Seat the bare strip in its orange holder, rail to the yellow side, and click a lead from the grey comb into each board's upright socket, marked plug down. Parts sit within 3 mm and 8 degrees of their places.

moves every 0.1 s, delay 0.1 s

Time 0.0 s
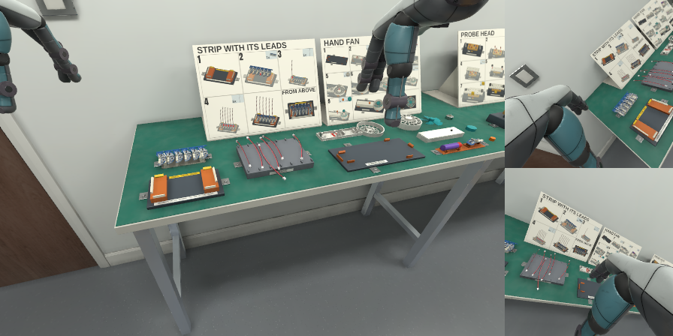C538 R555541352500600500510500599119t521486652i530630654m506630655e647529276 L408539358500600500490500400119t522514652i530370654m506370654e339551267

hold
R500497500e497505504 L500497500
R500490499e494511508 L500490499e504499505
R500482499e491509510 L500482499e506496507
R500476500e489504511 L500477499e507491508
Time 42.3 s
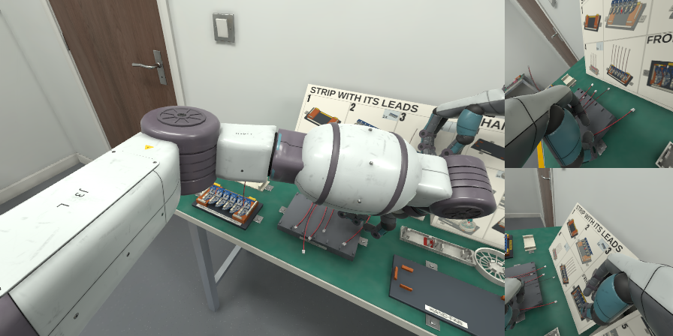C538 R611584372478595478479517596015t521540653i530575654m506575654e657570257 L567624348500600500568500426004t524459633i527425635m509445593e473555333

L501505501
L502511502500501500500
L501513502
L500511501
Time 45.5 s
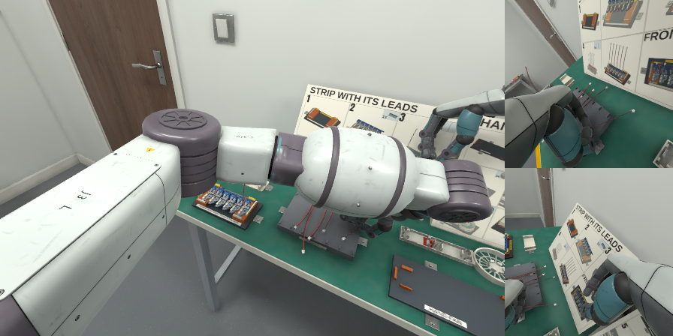C538 R611584372478595478479517596015t521540653i530575654m506575654e657570257 L567625349500600500567500426000t524450632i528434634m509446584e473556333

L500488500
L500493500
hold
hold
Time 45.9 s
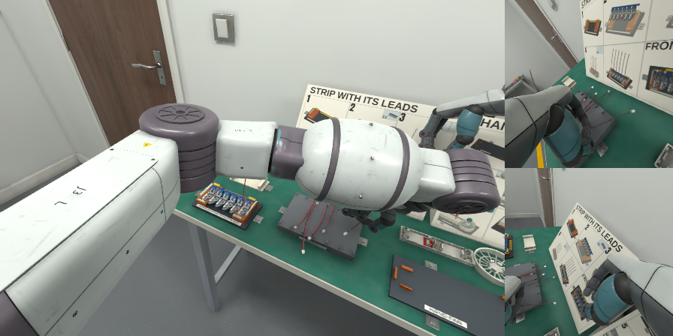C538 R611585372478595478479517596015t521540653i530575654m506575654e657570257 L567621349500600500567500426000t524450632i528434634m509446584e473554333

L494490500502501497500e487487504
L484479500504501493500e473480507
L466476501507502487500e443483510
L450481502508504483500e420493508
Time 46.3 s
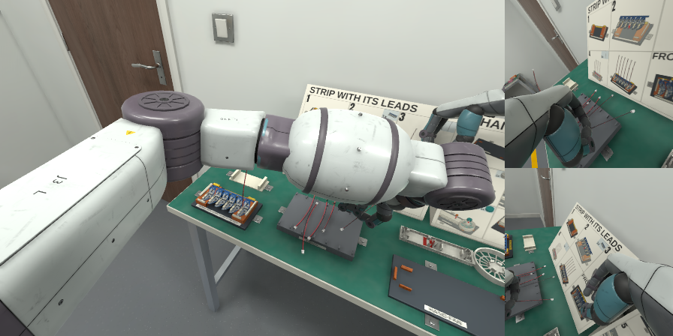C538 R611585372478595478479517596015t521540653i530575654m506575654e656570257 L561614349510599506565498424000t524450632i528434634m509446584e460548336

L442487503509504481500e408502502
L444492503509504479500e406507494
L447496502509505479500e406510486
L450496502509505479500e408513478
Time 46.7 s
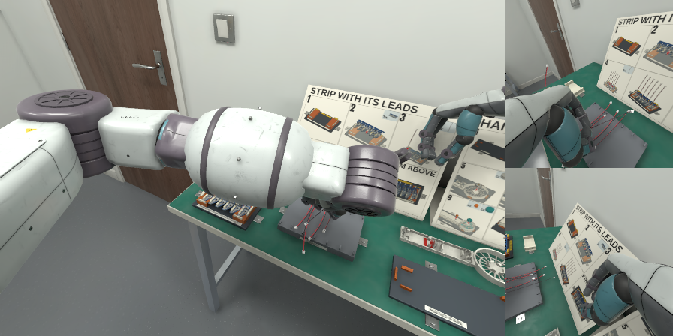C538 R611585372478595478479517596015t521540653i530575654m506575654e657570256 L542610351536592517559491420000t524450632i528434634m509446584e432549336

L452495502508505479500e410514470
L453497502507505479500i500502500m500500501e413516462
L453497503508505479500e414519453
L454497503508505478500e416520444
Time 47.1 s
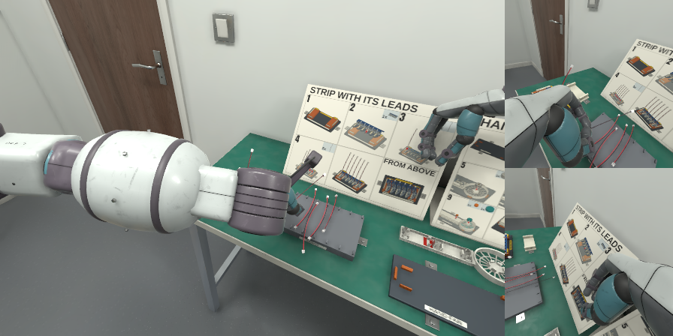C538 R611584372478595478479517596015t521540653i530575654m506575654e657570256 L520607352565572524548485414000t524450632i528435634m509446585e384556319

L454497505507505478500e421518437
L453497507507505478500e429513433
L453498512507505477500e438510432
L456498526507505475500e453512439
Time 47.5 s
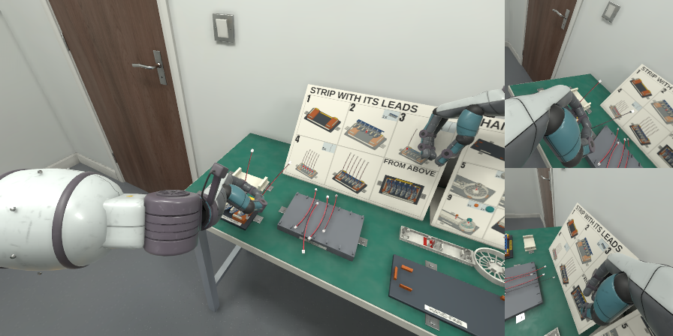C538 R611584372478595478479517596015t521540653i530575654m506575654e657570257 L501604355586545525536481409000t524450633i528435635m509446585e355562292

L462500539506505475500e470517453
L476504540504505480500e488524473
L491508535503503486500e502535488
L499510529502501490500e509543493
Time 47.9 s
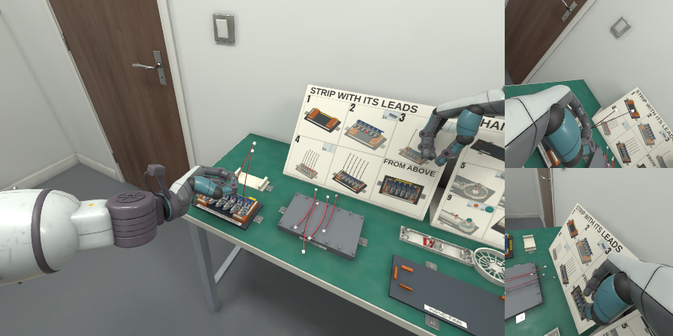C538 R611585372478595478479517596015t521540653i530575654m506575654e657570256 L492604370596519520524478405000t524450633i528435634m509446585e348571279

L500513520502500492500e510544491
L499514512502499494500e509538490
L499510506501499496500
L500504503
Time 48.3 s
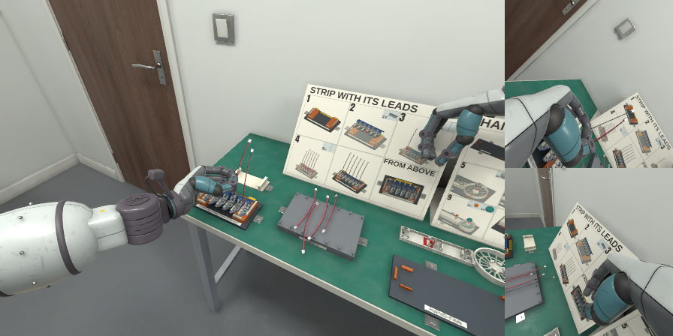C538 R611585372478595478479517596015t521540653i530575654m506575654e657570257 L491608375598510519521478405000t524450633i528435635m509446585e351584276

hold
hold
hold
L501501498501495499500
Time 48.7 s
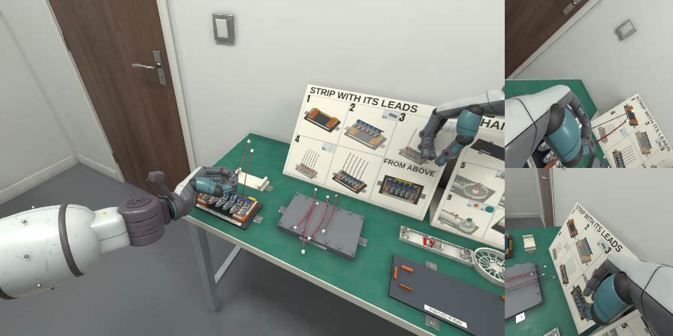C538 R611585372478595478479517596015t521540653i530575654m506575654e657570257 L491608375598510520522478405000t524450633i528435634m509446585e351585276

L502502495502489499500
L503503492503485499500
L504503491504482499500e520553481
L503505492504483498500e525557478
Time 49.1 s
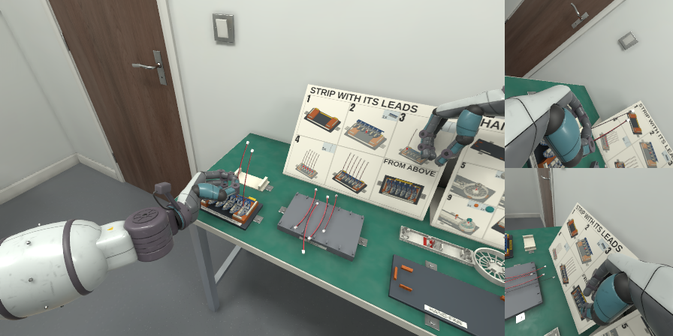C538 R611585372478595478479517596015t521540653i530575654m506575654e657570257 L492609373592508539539482410000t524450633i528435635m509446585e356599271

L502506494503485498500e526551480
L501505497503489498500e521538484
L501504498502494499500e516527488
L501503500501497499500
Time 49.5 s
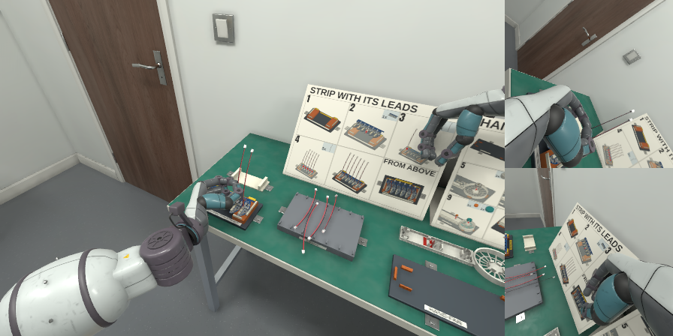C538 R611585372478595478479517596015t521540653i530575654m506575654e657570257 L492611372585505552553484416000t524450633i528435635m509446585e364615264

hold
hold
L500500500
hold
L498500500e500501497
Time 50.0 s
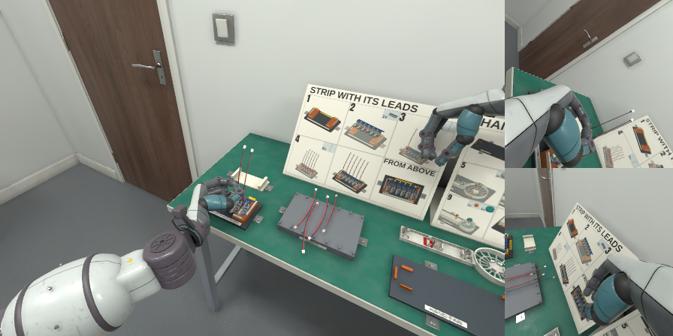C538 R611584372478595478479517596015t521540653i530575654m506575654e657570257 L492611372584504553553484417000t524450633i528435635m509446585e365617263

L497500500e501504494
Le503506493
L499501500e504507494
Le502505496
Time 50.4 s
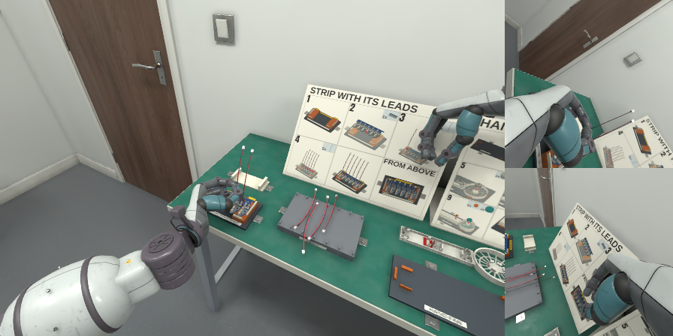C538 R611585372478595478479517596015t521540653i530575654m506575654e657570257 L491612372584504553553484417000t524450633i528435635m509446585e366619261

hold
hold
hold
Le502503498
L499500501e504506495
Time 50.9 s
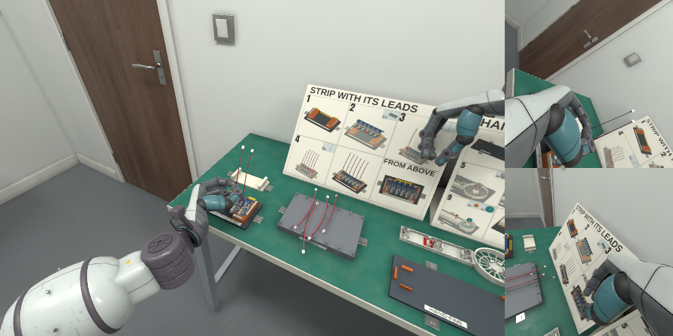C538 R611585372478595478479517596015t521540653i530575654m506575654e657570257 L491612372584504553553484417000t524450633i528435635m509446585e366620260

Le505508494
Le504507494
hold
hold
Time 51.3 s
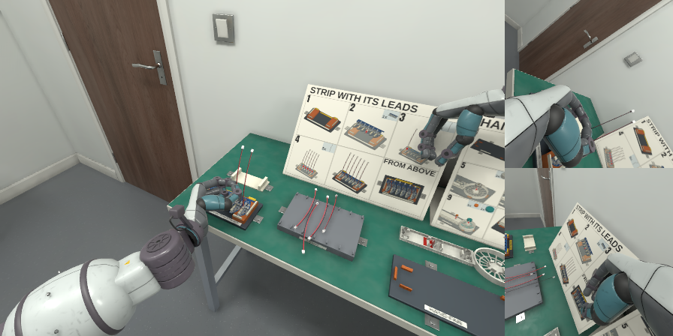C538 R611585372478595478479517596015t521540653i530575654m506575654e657570257 L491612372584504553553484417000t524450633i528435635m509446585e368623258

hold
hold
Le503505497
Le505508494
Le505508493
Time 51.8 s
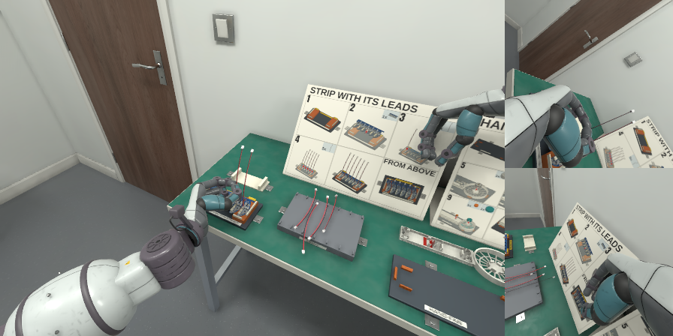C538 R611585372478595478479517596015t521540653i530575654m506575654e657570257 L491612372584504553553484417000t524450633i528435635m509446585e369624257

L499501500e505507494
Le503505496
hold
hold
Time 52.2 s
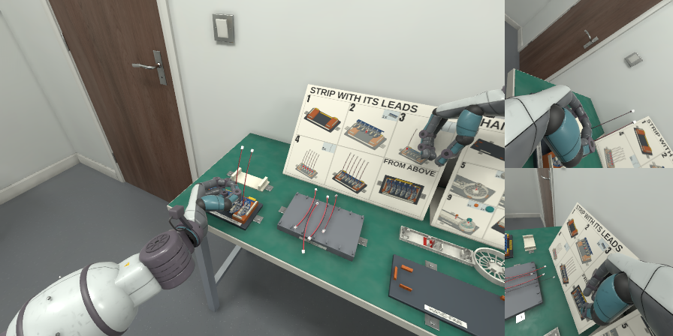C538 R611585372478595478479517596015t521540653i530575654m506575654e657570257 L491612372584504554553484417000t524450633i528435635m509446585e370626255

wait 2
Le503504497
Le505507495
Le505507494
L499500500e505507493
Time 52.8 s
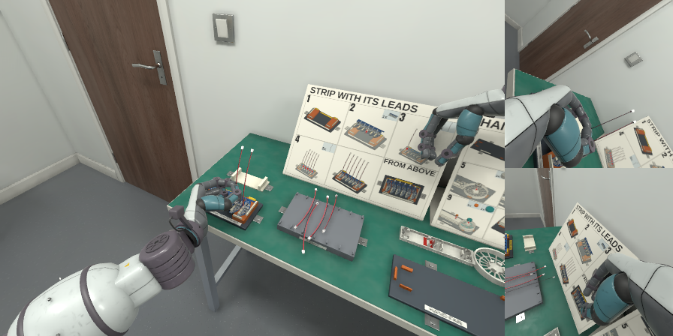C538 R611585372478595478479517596015t521540653i530575654m506575654e657570257 L491612372584504553553484417000t524450633i528435635m509446585e372628253

Le506508492
L498502500e506508492
Le506508493
L500501500e507508494
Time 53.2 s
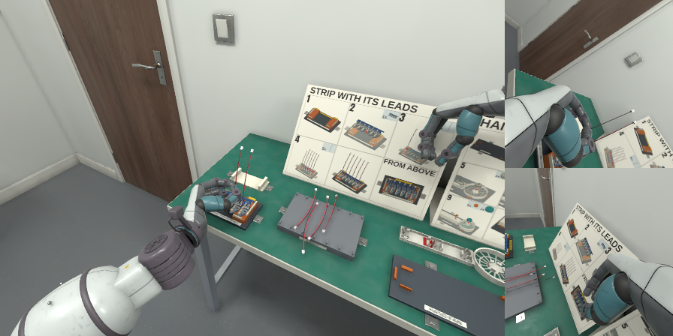C538 R611585372478595478479517596015t521540653i530575654m506575654e657570257 L490613372584504553553484417000t524450633i528435635m509446585e374631251

L501501500e508509494
L501502500e508508494
Le505505496
L500501500
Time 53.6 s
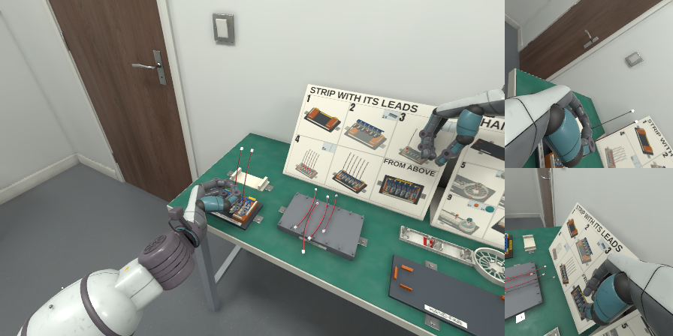C538 R611585372478595478479517596015t521540653i530575654m506575654e657570257 L490613372584504553553484417000t524450633i528435635m509446585e377634248

hold
hold
L500501500t500499500i500499500m500500503
L500502500t500501501i500498501
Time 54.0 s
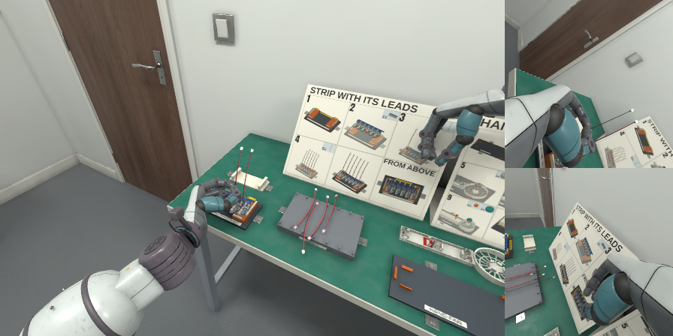C538 R611585372478595478479517596015t521540653i530575654m506575654e657570257 L490613372584504554553484417000t524450633i528435635m509446585e377634248

Lt500504501i499495501
L500500500500501501500t500505500i499495500m500500503
L500499500500502503500t500507500i499493500m500500505
L500498501500505505500i499494500m500500503
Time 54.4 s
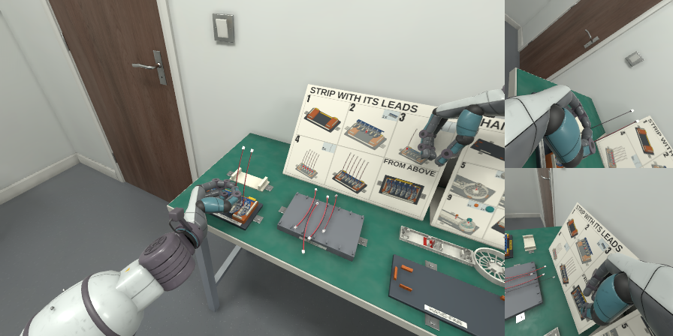C538 R611585372478595478479517596015t521540653i530575654m506575654e657570257 L490614372585505553553484417000t524454633i527430635m509446589e375633249

L500499501500511511500m500500503
L499501502500516516500
L497504503500518518500t500501500
L497506502500518519500
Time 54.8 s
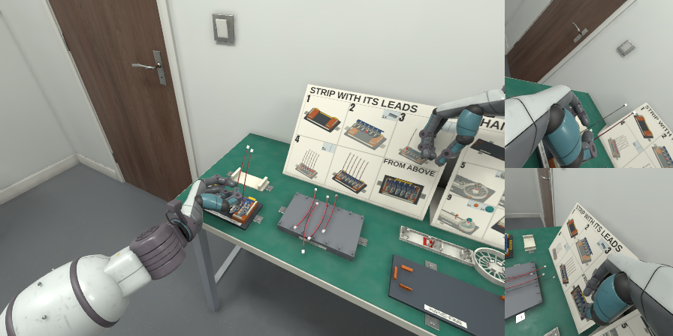C538 R611585372478595478479517596015t521540653i530575654m506575654e657570257 L491614372590520538540493409002t524458633i527425635m509446593e361614260

L497506502499518520500e473441531
L498506502499518520500e481448528
L499507502499519519500e487451528
L499507502500519519500e492454528
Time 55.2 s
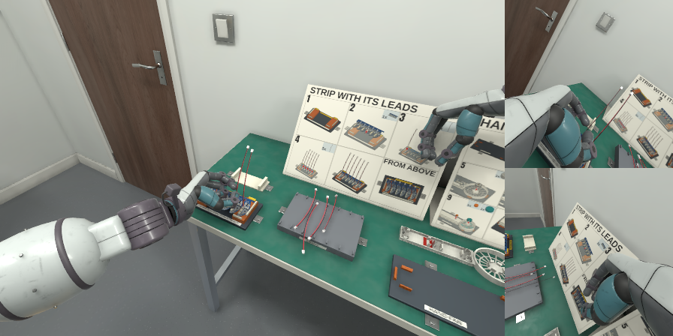C538 R611585372478595478479517596015t521540653i530575654m506575654e657570257 L491619372588545515516500401002t524458633i527425635m509446593e353593272

L499507503500519519500e498462527
L499508502500518519500e503472525
L500507501499514515500e505481520
L501507500499510510500
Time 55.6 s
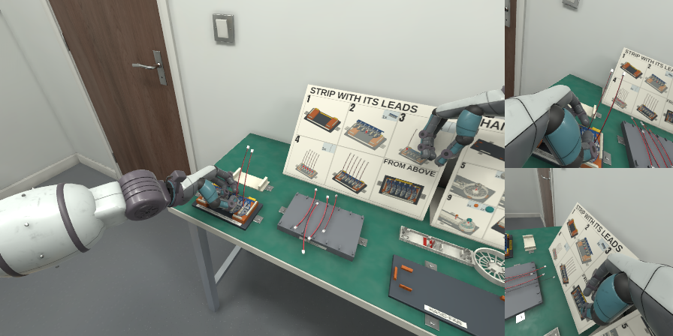C538 R611585372478595478479517596015t521540653i530575654m506575654e657570257 L490623372575566494491501400002t524458633i527425635m509446593e354582282

L500506500500505505500
L500504500500502502500
L500503500
hold
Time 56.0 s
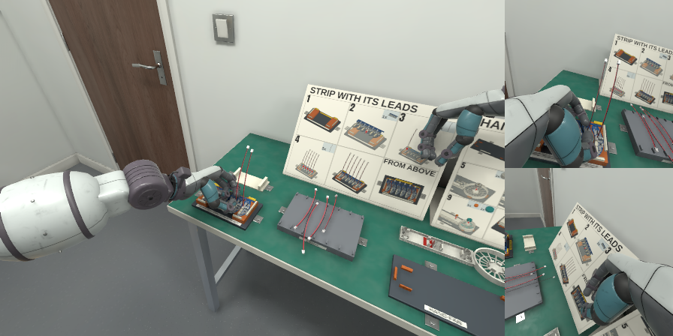C538 R611585372478595478479517596015t521540653i530575654m506575654e657570257 L490626372570571489484500401002t524458633i527425635m509446593e355580284

hold
hold
L498500499t500496500i500503500
L497501498t500495500i501505500
L497501499
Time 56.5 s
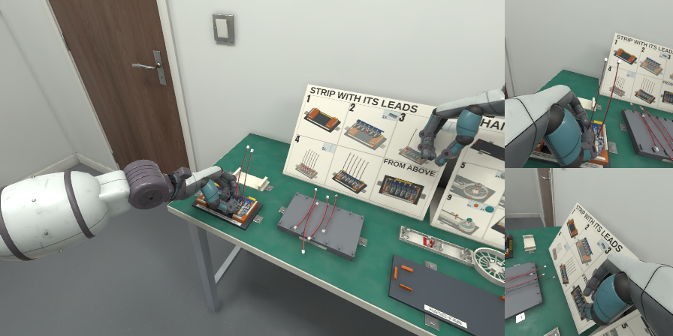C538 R611585372478595478479517596015t521540653i530575654m506575654e657570257 L489626372570571489484500401000t524457633i527426635m509446593e354580283

Lt500496500i501505500
L500501500t500497500i500505500
L501502500t500497500i500505500
L501504500t500496500
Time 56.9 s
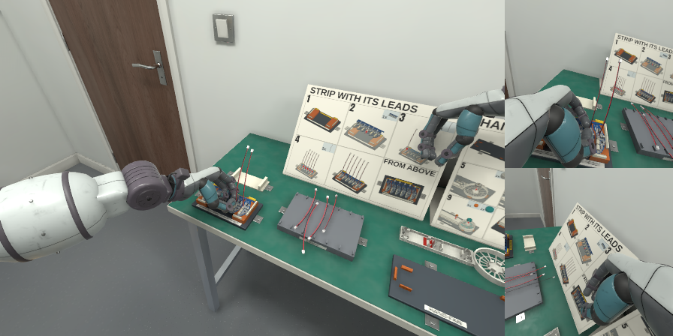C538 R611585372478595478479517596015t521540653i530575654m506575654e657570257 L489626372570571489484500401000t524452633i527433636m509446593e354580283

L500505500t500499499i500501499
L500507500t500498498i500502498m500500498
L501508500t500496497i501504497m500501496
L502509500
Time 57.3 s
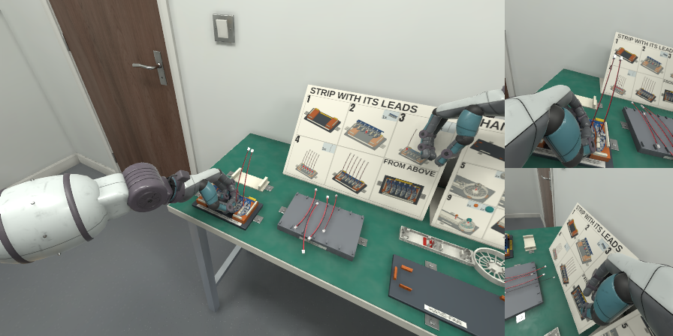C538 R611585372478595478479517596015t521540653i530575654m506575654e657570257 L489628372570571489484500401000t525451632i528434635m509446592e354581283

L502510500t500496499m500500496
L502512500m500500496
L503514500m500500496
Lm500500496
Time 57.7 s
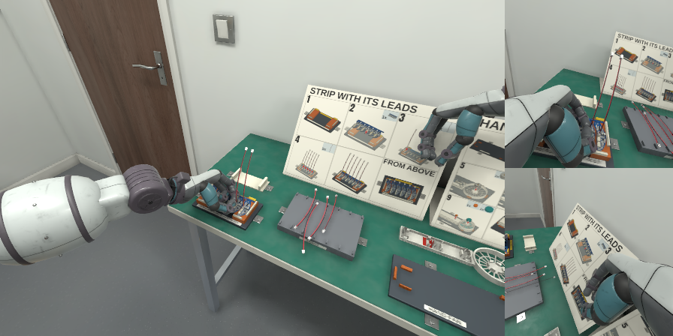C538 R611584372478595478479517596015t521540653i530575654m506575654e657570257 L489628372570571489484501401000t526451631i528434634m509446587e354582283

hold
L502508500m500500496
L502504500
L502501501
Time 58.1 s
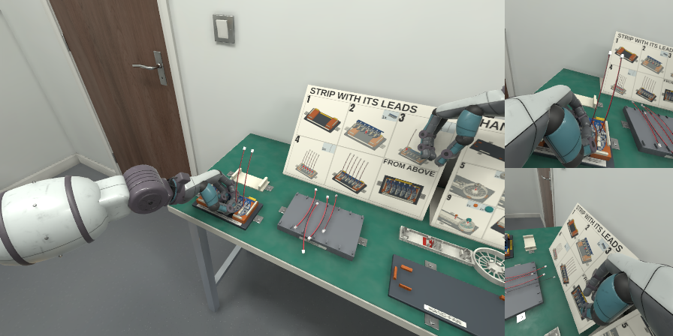C538 R611585372478595478479517596015t521540653i530575654m506575654e657570257 L489628372570571489484500401000t526451631i528434634m509446581e354581283

L501499500m500499498
L501499500
Lm500498498
hold
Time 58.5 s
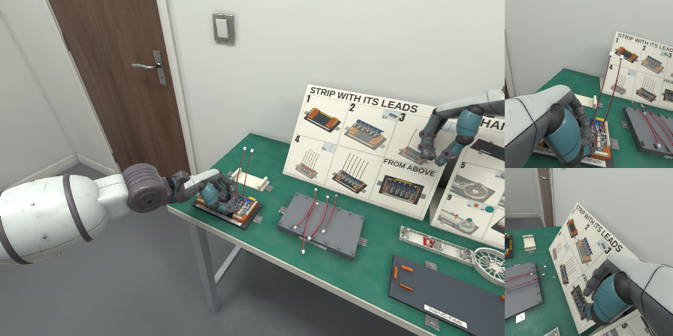C538 R611585372478595478479517596015t521540653i530575654m506575654e657570257 L489628371570571489484500401000t525451632i528434635m509445580e354581283

hold
L502499501t500498499i500502499
Lt500501500i500501500m500501501
L501498500i500499500
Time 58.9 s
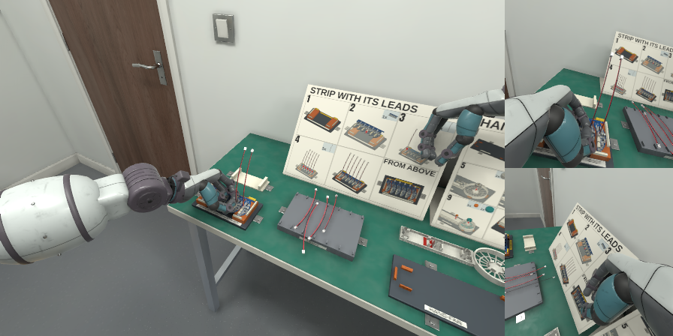C538 R611585372478595478479517596015t521540653i530575654m506575654e657570257 L489628371570571489484500401000t524451632i528434635m509444579e354581283

hold
Lt501501500i500498500
L500499500t500502500i500498500
L497495501t500506500i499495500
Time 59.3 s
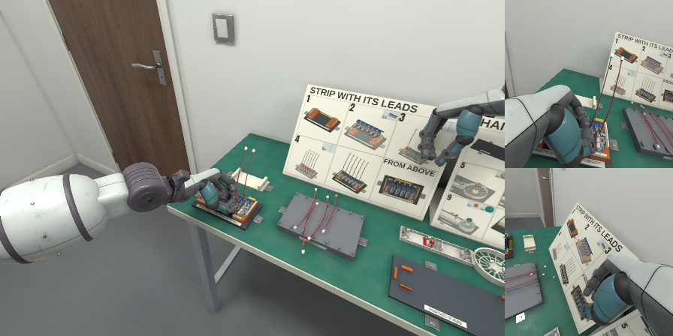C538 R611585372478595478479517596015t521540653i530575654m506575654e657570257 L489627371570571489484500401000t525453632i528432635m509445580e354581283

L494491501t500507500i499493500m500501506
L491489501t500505501i499493501m500500507
L491490501m500500508
L494494501m499500507
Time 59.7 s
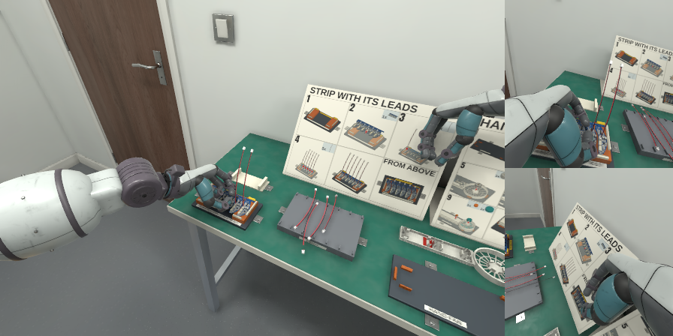C538 R611585372478595478479517596015t521540653i530575654m506575654e657570257 L486623372570571489484500401003t525459633i527425635m509446586e352578282

Lm499500506
hold
hold
L494492494501498502500
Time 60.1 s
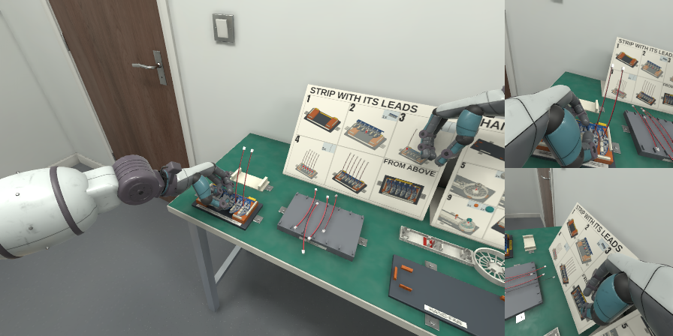C538 R611585372478595478479517596015t521540653i530575654m506575654e657570256 L485622372570571489484500401003t525459633i527424636m508446592e352578281

L490485485501496505500e489488490
L495486470500491508500e489491488
L504491456500487511500
L517495454500483513500e508508508
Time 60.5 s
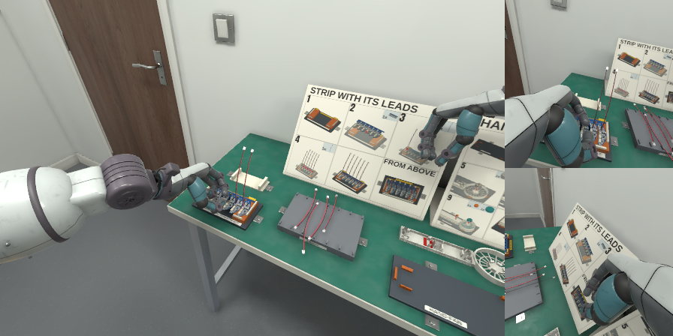C538 R611585372478595478479517596015t521540653i530575654m506575654e657570257 L483618361563578497496499400003t525459633i527424636m508446592e348575277

L532497463499481514500e529506539
L542498474498480515500e549501565
L545499488497480515500e565495577
L544498499496481514500e576488577
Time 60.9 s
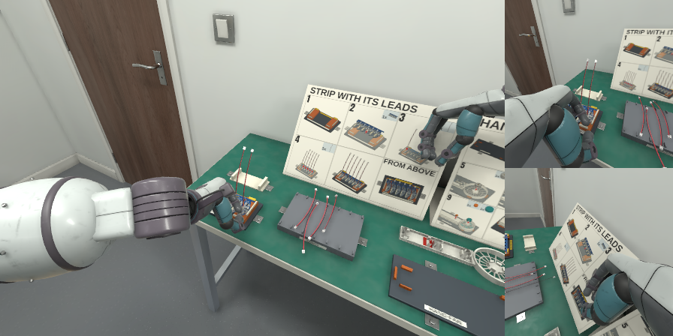C538 R611585372478595478479517596015t521540653i530575654m506575654e657570257 L497617350546588511525499403004t525459633i527424636m508446592e365576298

L544498504496482514500e583480572
L544499507495482514500e588472565
L545499510494481514500e590468556
L546499511492481513500e592467545
